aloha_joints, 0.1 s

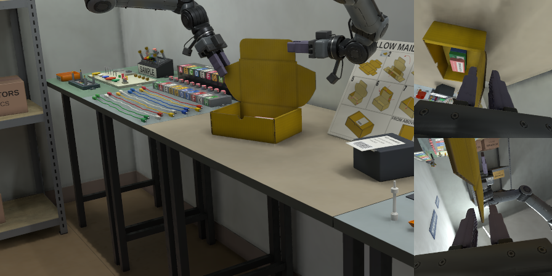R joints 48 29 -71 53 -47 64 15, 520 -66 1077, -8 100 0, -100 -8 0, 23. L joints 36 39 -43 76 -72 -7 17, 500 195 990, 4 -55 -83, 100 8 0, 23. Torso joints 632. Base. Camera -969 -1135 1327, 69 67 -27, 68 -73 -7
[0.624, 0.676, -0.748, 1.327, -1.263, -0.130, 0.302, 0.24, 0.840, 0.504, -1.245, 0.917, -0.818, 1.119, 0.260, 0.24, 0.632, 0.000, 0.000, 0.000]

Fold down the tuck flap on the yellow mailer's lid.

[0.624, 0.675, -0.749, 1.326, -1.263, -0.131, 0.301, 0.00, 0.840, 0.502, -1.242, 0.920, -0.817, 1.110, 0.261, 0.00, 0.632, 0.000, 0.000, 0.000]
